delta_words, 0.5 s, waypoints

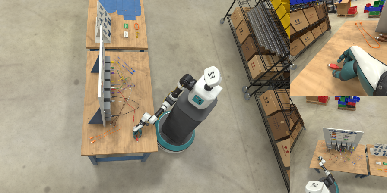R 157 1943 550, 13 72 -68, -98 0 -19, 16, tips 15 25 125, 15 69 125, 7 43 74, -10 40 66, -21 39 60. Base. Camera 1968, 11 88 45, 99 -12 0

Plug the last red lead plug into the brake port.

R right 2 down 10 near 9 tipaway 0 close 1t500500500i500500500m500500500r500500499l500500500 B500500500
